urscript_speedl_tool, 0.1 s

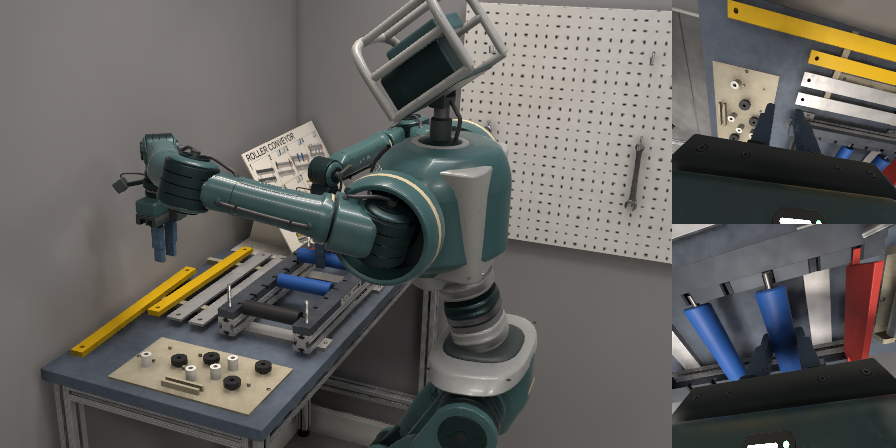R -19 703 1695, 0 100 0, 41 0 91, 31. L -330 599 1473, -1 100 -1, 41 1 91, 26. Base. Camera 1586, 0 34 94, 100 -1 0

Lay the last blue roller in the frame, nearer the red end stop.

speedl(in_tool([-0.003, 0.001, 0.012, 0.00, 0.00, 0.00]), a=5) # right
rq_move(255) # right
speedl(in_tool([0.000, 0.000, 0.000, 0.00, 0.00, 0.00]), a=5) # left
rq_move(194) # left
set_base([0.000, 0.000, 0.00])
